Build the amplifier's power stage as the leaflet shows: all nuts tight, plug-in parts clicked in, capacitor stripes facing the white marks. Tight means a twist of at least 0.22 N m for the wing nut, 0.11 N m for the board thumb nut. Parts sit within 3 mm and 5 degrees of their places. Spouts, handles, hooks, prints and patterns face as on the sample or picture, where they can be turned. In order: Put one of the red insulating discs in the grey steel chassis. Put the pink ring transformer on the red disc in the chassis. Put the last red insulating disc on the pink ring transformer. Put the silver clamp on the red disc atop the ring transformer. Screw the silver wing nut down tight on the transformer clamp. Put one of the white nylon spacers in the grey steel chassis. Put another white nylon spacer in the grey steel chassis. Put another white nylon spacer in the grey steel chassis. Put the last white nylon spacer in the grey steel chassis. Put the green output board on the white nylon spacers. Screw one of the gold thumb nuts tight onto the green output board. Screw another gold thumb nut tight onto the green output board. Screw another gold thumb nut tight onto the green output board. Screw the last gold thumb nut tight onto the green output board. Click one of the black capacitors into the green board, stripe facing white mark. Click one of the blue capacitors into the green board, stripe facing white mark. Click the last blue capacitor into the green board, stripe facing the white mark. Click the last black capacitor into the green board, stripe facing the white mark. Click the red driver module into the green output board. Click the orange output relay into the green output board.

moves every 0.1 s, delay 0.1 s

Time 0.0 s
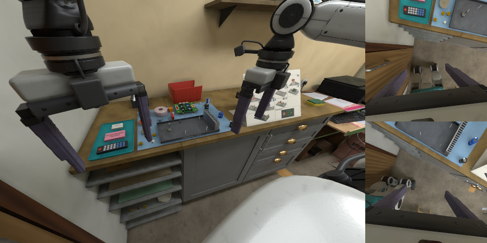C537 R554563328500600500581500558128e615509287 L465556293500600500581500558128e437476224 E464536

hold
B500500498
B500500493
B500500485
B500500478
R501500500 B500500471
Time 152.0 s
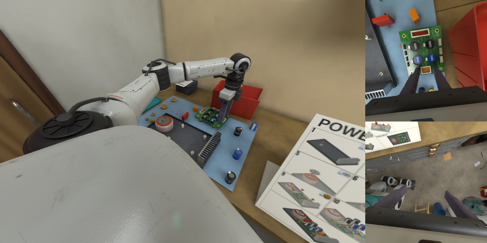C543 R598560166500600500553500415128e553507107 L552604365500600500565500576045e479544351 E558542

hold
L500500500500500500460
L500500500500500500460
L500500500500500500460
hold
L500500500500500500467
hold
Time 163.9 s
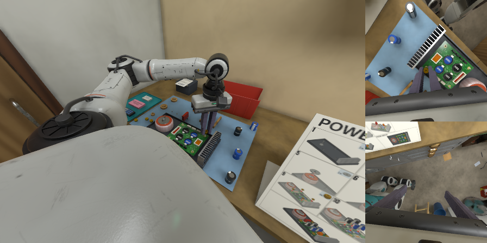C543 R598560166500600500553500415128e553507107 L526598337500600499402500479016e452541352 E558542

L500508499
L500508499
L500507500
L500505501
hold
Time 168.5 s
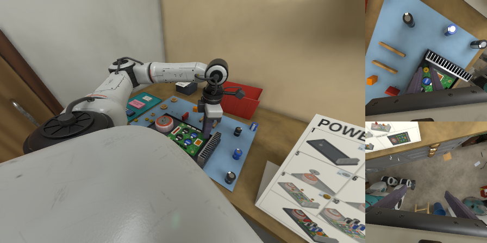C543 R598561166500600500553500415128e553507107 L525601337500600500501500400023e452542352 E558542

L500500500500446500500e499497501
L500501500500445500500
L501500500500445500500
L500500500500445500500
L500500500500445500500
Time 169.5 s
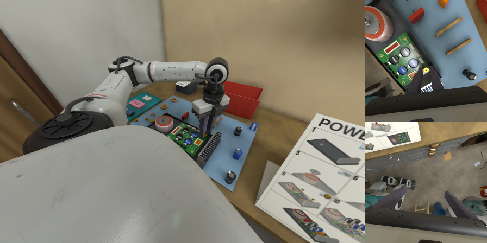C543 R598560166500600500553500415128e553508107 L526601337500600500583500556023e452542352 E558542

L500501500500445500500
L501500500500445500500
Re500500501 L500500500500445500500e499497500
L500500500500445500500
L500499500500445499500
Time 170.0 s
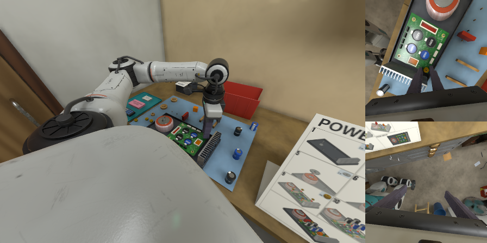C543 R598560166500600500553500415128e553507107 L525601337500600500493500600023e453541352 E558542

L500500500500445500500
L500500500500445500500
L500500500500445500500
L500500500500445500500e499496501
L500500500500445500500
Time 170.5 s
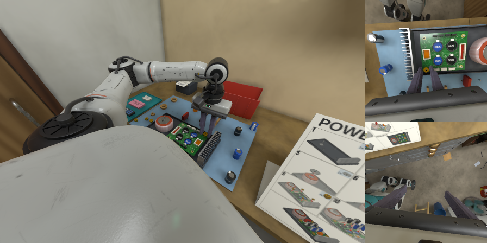C543 R598560166500600500553500415128e553507107 L526601337500600500410500544023e452541352 E558542

L500500500500445500500
L500500500500445500500
L500500500500445500500
L500500500500445500500
L500500500500445500500
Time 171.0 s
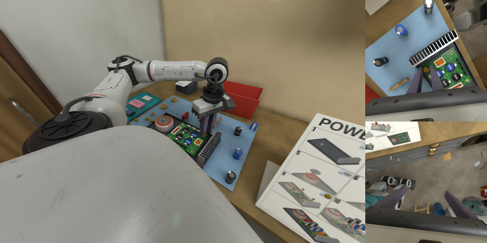C543 R598560166500600500553500415128e553507107 L526600337500600500412500453023e452541352 E558542

L500500500500458500500
L500500500500480500500
hold
hold
L500500500500500500477
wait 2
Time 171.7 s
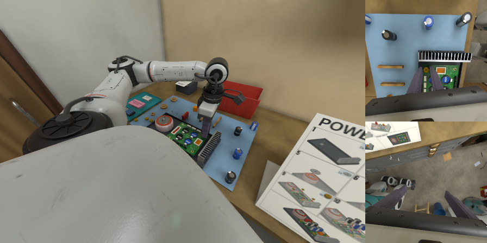C543 R598560166500600500553500415128e553507107 L526600337500600500454500411023e452541352 E558542

hold
hold
hold
L500500500500512500500
L500500500500533500500e500498500
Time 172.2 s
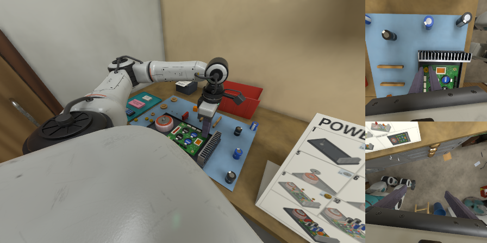C543 R598560166500600500553500415128e553507107 L526600337500600500454500411017e452541352 E558542

L500500500500548500500
L500500500500552500500
L500500500500552500500
L500500500500553500500
L500500500500553500500e502498500
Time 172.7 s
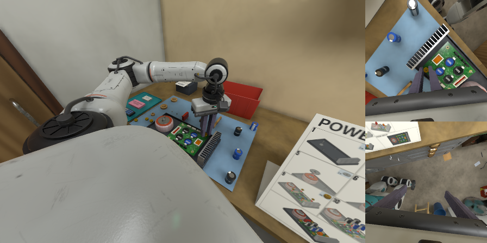C543 R598560166500600500553500415128e553507107 L526601337500600500401500484017e452541352 E558542

L500500500500552500500
L500500500500552500500
L500500500500553500500
L500500500500553500500
L500500500500552500500e500497501
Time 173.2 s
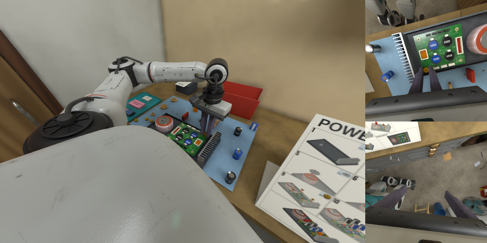C543 R598560166500600500553500415128e553507107 L525601337500600500434500575017e452541352 E558542

L500500500500552500500
L500500500500553500500
L500500500500553500500
L500500500500552500500
L500500500500552500500
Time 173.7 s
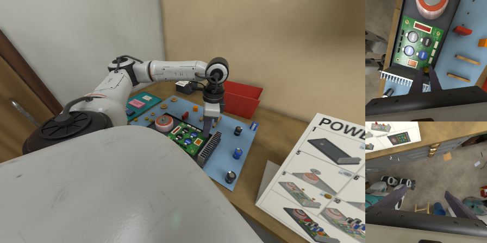C543 R598560166500600500553500415128e553507107 L525600337500600500517500599017e452541352 E558542

L500500500500553500500
L500500500500553500500e500499500
L500500500500552500500
L500500500500552500500
L500500500500553500500
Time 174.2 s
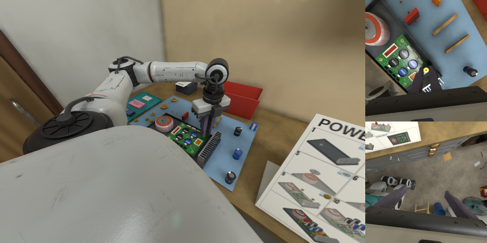C543 R598560166500600500553500415128e553507107 L525601337500600500595500530017e453541352 E558542

L500500500500553500500
L500500500500552500500e499496501
L500500500500552500500
L500500500500553500500
L500500500500553500500
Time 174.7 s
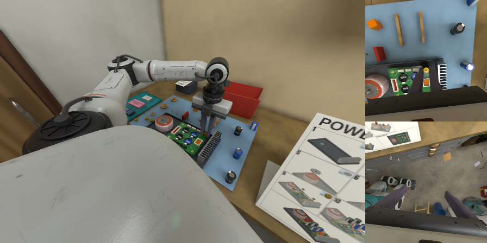C543 R598560166500600500553500415128e553507107 L526600337500600500577500436017e452540352 E558542

L500500500500552500500
L500500500500546500500
L500500500500536500500
L500500500500525500500
L500500500500515500500
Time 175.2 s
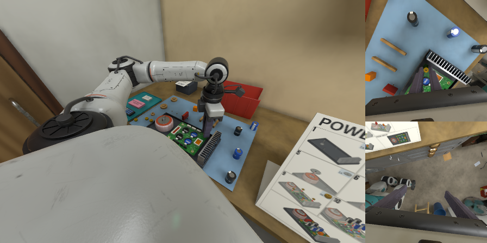C543 R598560166500600500553500415128e553507107 L526600337500600500504500400017e452541352 E558542

L500500500500507500500
hold
L500500500500501500500
hold
hold
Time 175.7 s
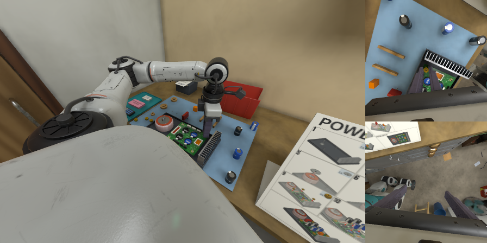C543 R598560166500600500553500415128e553507107 L526600337500600500494500400017e452541352 E558542

L500500500500499500510
L500500500500499500506
L500500500500500500500
hold
hold
hold
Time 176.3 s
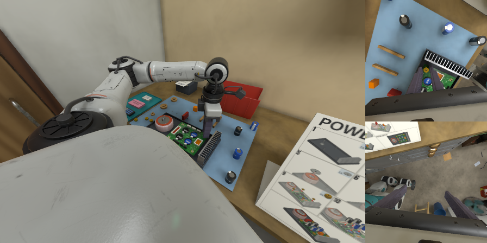C543 R598560166500600500553500415128e553507107 L526600337500600500494500400023e452541352 E558542

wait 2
L500499500500488500500
L500499500500465500500
L500500500500450500500e501498500
L500500500500446500500
L500500500500445500500
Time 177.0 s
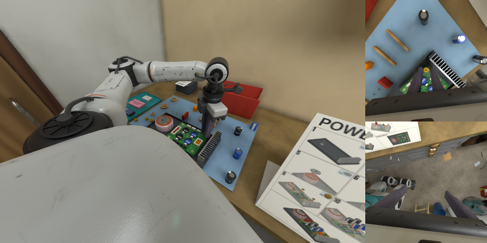C543 R598560166500600500553500415128e553507107 L525600337500600500528500404023e452541352 E558542

L500501500500445500500
L500500500500445500500e499496501
L500500500500445500500
L500500500500445500500
L500500500499445499500
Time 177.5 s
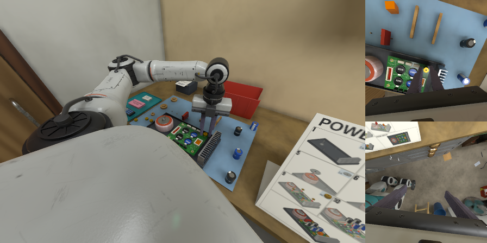C543 R598560166500600500553500415128e553507107 L526600337500600500599500486023e453540352 E558542

L500500500500445499500
L500500500500445500500
L500500500500445500500
L500500500500445500500
L500500500500445500500e501498500
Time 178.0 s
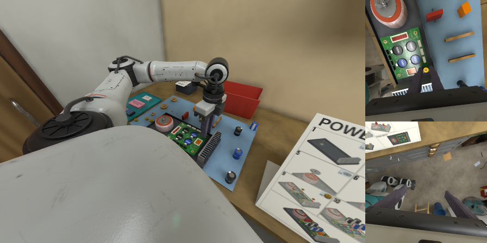C543 R598560166500600500553500415128e553507107 L526600337500600500561500579023e452541352 E558542

L500500500500445500500
L500500500500445500500
L500500500500445500500
L500500500500445500500
Re500501500 L500500500500445500500e499497500
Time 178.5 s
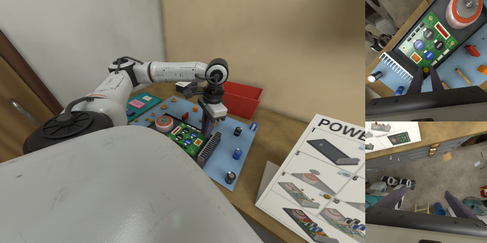C543 R598560166500600500553500415128e553507107 L525601337500600500472500596023e452542352 E558542

L500500500500445500500
L500499500500445500500
L500500500500445500500
L500500500500445500500
L500500500500446500500
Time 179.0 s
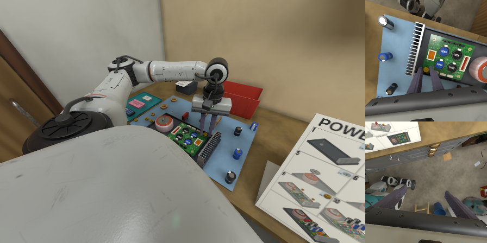C543 R598560166500600500553500415128e553507107 L526601337500600500401500514023e452541352 E558542

L500500500500446500500
L500500500500445500500e500496501
L500500500500445500500
L500500500500457500500
L500500500500479501500
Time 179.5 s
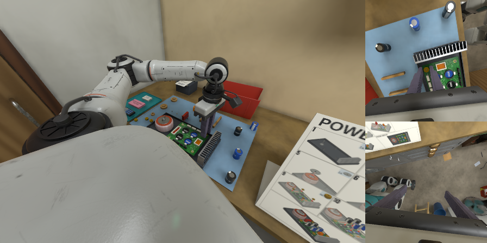C543 R598560166500600500553500415128e553507107 L526600337500600500438500421023e452540352 E558542

L500500500
hold
L500500500500501500477
hold
hold
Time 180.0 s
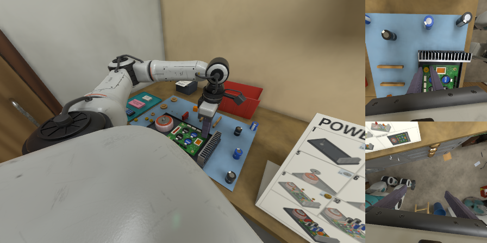C543 R598560166500600500553500415128e553507107 L526600337500600500453500412023e453540352 E558542

hold
hold
L500500500
L500500500500512499500
L500500500500534500500
L500500500500548500500
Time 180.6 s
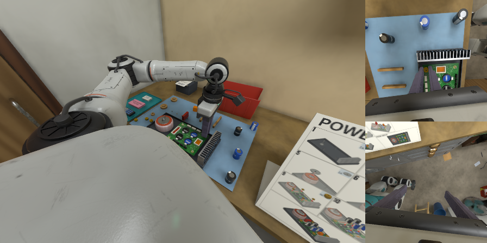C543 R598560166500600500553500415128e553507107 L525600337500600500441500419016e452540352 E558542

L500500500500553500500
L500500500500554500500
L500500500500554500500
L500500500500553500500e500498500
L500500500500553500500
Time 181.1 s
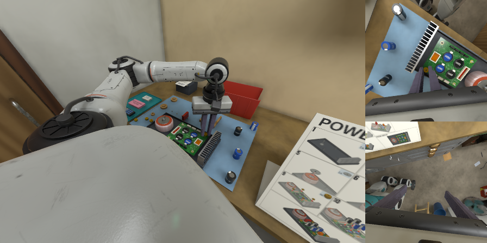C543 R598560166500600500553500415128e553507107 L525601337500600500400500507016e452541352 E558542

L500500500500554500500
L500500500500554500500
L500500500500554500500
L500500500500554500500e501499500
L500500500500553500500
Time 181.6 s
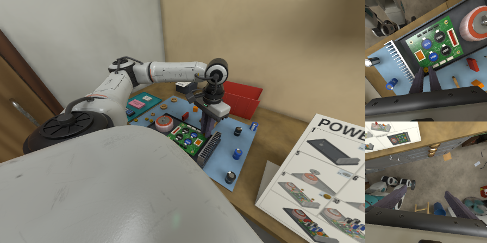C543 R598560166500600500553500415128e553507107 L525601337500600500454500589016e452542352 E558542

L500500500500553500500
L500500500500554500500
L500500500500554500500e501498500
L500500500500553500500
L500500500500553500500
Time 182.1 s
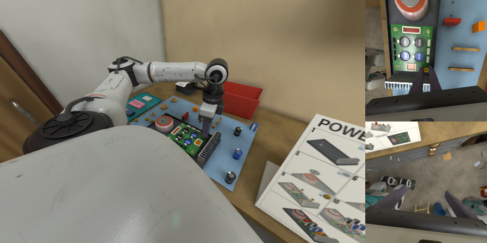C543 R598561166500600500553500415128e553508107 L526601337500600500551500586016e452542352 E558542

L500500500500554500500
L500500500500554500500
L500500500500554500500
L500500500500554500500e500497501
L500500500500554500500
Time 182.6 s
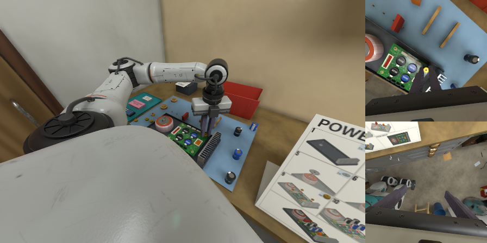C543 R598560166500600500553500415128e553507107 L526601337500600500600500501016e452542352 E558542

L500500500500553500500
L500500500500547500500
L500500500500537500500
L500500500500525500500
L500500500500514500500
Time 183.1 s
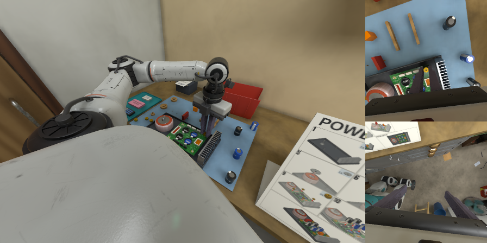C543 R598560166500600500553500415128e553507107 L526600337500600500567500426016e452541352 E558542

L500500500500507500500
L500500500500503500500
hold
hold
L500500500500512500500
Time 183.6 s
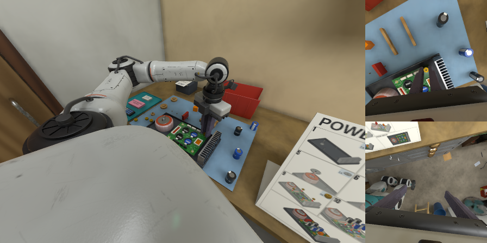C543 R598560166500600500553500415128e553507107 L526600337500600500559500419016e452541352 E558542

L500500500500524500500
L500500500500528500500
L500500500500528500500
L500500500500528500500e500498500
L500500500500525500500
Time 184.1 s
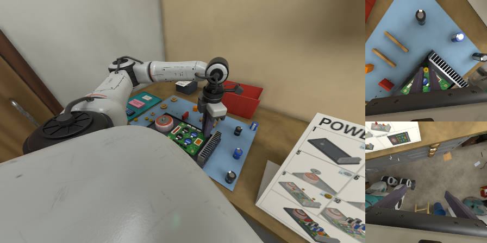C543 R598560166500600500553500415128e553507107 L526600337500600500518500402016e453541352 E558542

L500500500500518500500
L500500500500511500500
L500500500500505500500
hold
hold
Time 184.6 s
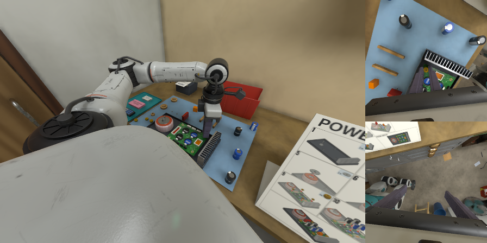C543 R598560166500600500553500415128e553507107 L526601337500600500494500400016e452541352 E558542

L500500500500500500510
L500500500500500500507
hold
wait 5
L500499500500487500500
L500499500500465500500
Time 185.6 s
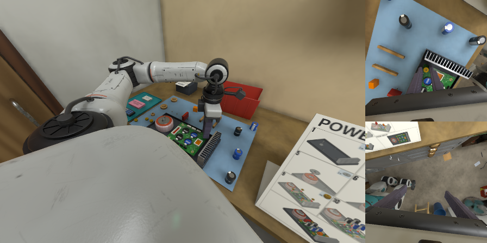C543 R598560166500600500553500415128e553507107 L526601337500600500494500400023e452542352 E558542

L500500500500451500500
L500500500500446500500e499496501
L500500500500445500500
L500500500500445500500
L500500500500445500500
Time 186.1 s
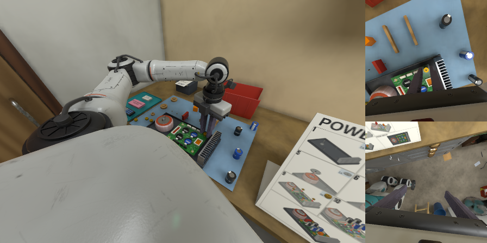C543 R598560166500600500553500415128e553507107 L526600337500600500572500431023e452540352 E558542

L500500500500445500500
L500500500500445500500
L500501500500445500500
L500501500500445500500
L500500500500445500500e500498500
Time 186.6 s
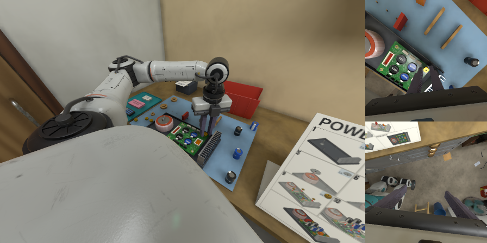C543 R598560166500600500553500415128e553507107 L526600337500600500596500528023e453541352 E558542

L500500500500445500500
L500500500500445499500
L500500500500445499500
L500499500500445500500
L500500500500445500500e501498500
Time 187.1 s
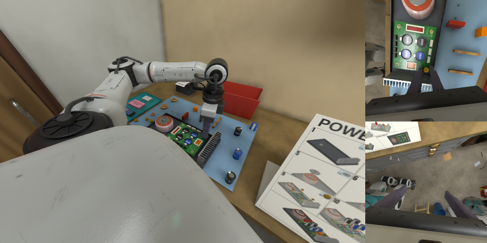C543 R598560166500600500553500415128e553507107 L526601337500600500524500597023e452541352 E558542

L500500500500445500500
L500500500500445500500
L500500500500445500500
L500500500500445500500
L500500500500445500500e500496501
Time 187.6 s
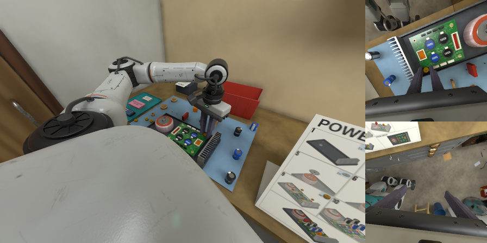C543 R598561166500600500553500415128e553508107 L526601337500600500428500569023e452542352 E558542

L500500500500445500500
L500499500500445500500
L500500500500445500500
L500501500500445500500
L500501500500445500500
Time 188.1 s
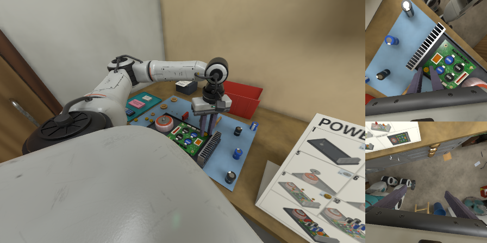C543 R598560166500600500553500415128e553507107 L526601337500600500404500472023e452541352 E558542

L500500500500445500500
L500500500500458500500
L500500500500480500500
hold
hold
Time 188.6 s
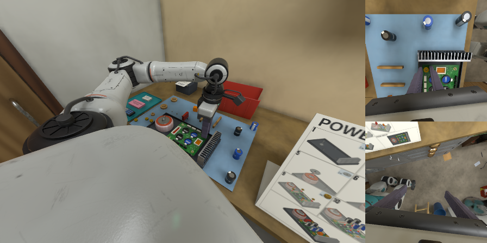C543 R598560166500600500553500415128e553507107 L526601337500600500452500412023e452541352 E558542

L500500500499500500477
hold
hold
hold
L500500500501509500500
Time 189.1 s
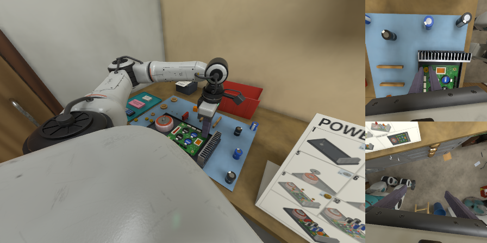C543 R598560166500600500553500415128e553507107 L526601337500600500454500411017e452541352 E558542

L500500500501524500500e500496501
L500500500500533500500
L500500500500536500500
L500500500500537500500
L500500500500537500500
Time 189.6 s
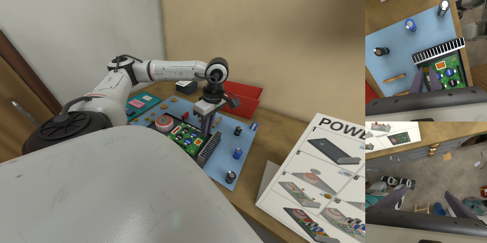C543 R598560166500600500553500415128e553507107 L526600337500600500420500440017e452540352 E558542

L500500500500534500500
L500500500500530500500
L500500500500523500500
L500500500500514500500
L500500500500507500500
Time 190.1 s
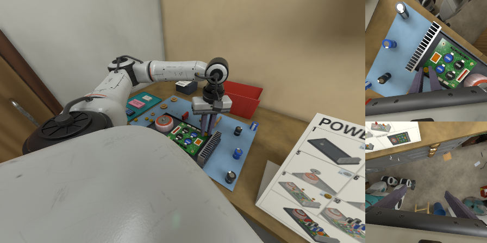C543 R598560166500600500553500415128e553507107 L526600337500600500400500492017e452541352 E558542

L500500500500503500500
hold
hold
L500500500500515500500
L500500500500531500500
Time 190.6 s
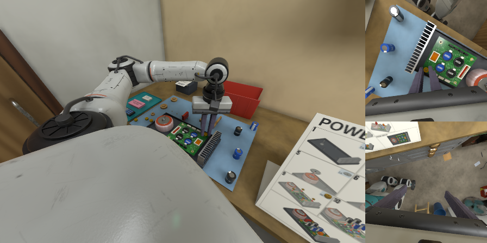C543 R598560166500600500553500415128e553507107 L526600337500600500400500502017e452541352 E558542

L500500500500536500500
L500500500500536500500e500498500
L500500500500537500500
L500500500500536500500
L500500500500532500500
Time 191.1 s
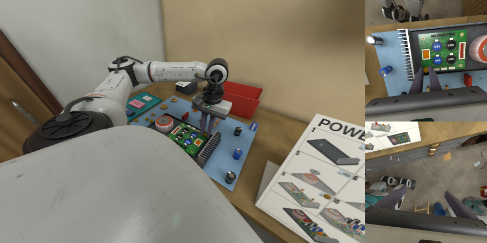C543 R598560166500600500553500415128e553507107 L526601337500600500421500562017e452541352 E558542

L500500500500527500500
L500500500500519500500
L500500500500511500500
hold
L500500500500501500500
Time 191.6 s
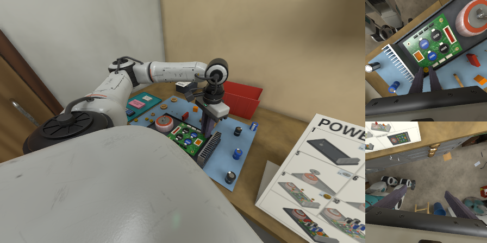C543 R598560166500600500553500415128e553507107 L526601337500600500454500589017e452542352 E558542

hold
hold
L500500500500519500500
L500500500500537500500
Re500501500 L500500500500536500500e499497500
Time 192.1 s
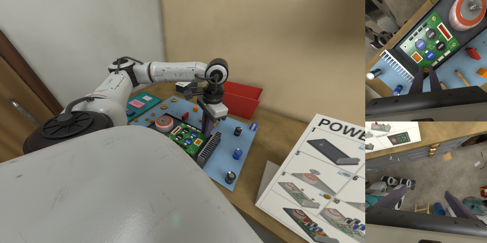C543 R598560166500600500553500415128e553507107 L525601337500600500474500597017e452542352 E558542

L500500500500528500500
L500500500500519500500
L500500500500512500500
hold
hold
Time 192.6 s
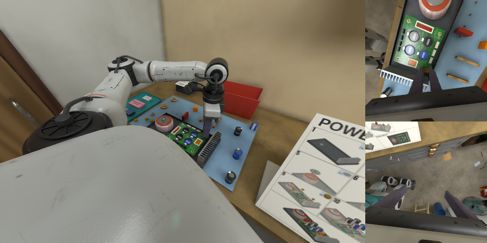C543 R598560166500600500553500415128e553507107 L526601337500600500514500599017e452541352 E558542

hold
L500500500500515500500
L500500500500531500500
L500500500500536500500
L500500500500537500500
